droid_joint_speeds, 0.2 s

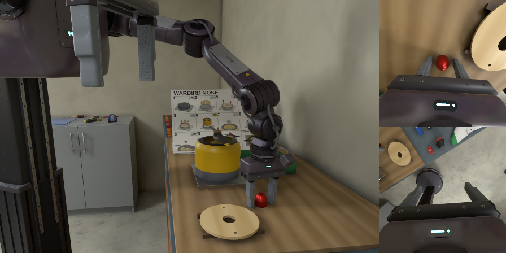R joints -21 134 26 119 -65 33 145, 421 -294 369, 0 0 -100, 0 -100 0, 110. L joints 79 4 -127 46 -53 16 87, 577 103 25, 0 1 -100, -82 -58 0, 54. Torso joints 897. Base. Camera 592 -578 374, -29 93 -21, 95 30 -1

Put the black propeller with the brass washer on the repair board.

[0.00, 0.00, 0.00, 0.00, 0.00, 0.00, 0.00, 0.00, 0.02, 0.01, 0.01, 0.03, -0.01, -0.01, 0.01, 0.51, 0.000, 0.000, 0.000, 0.00]
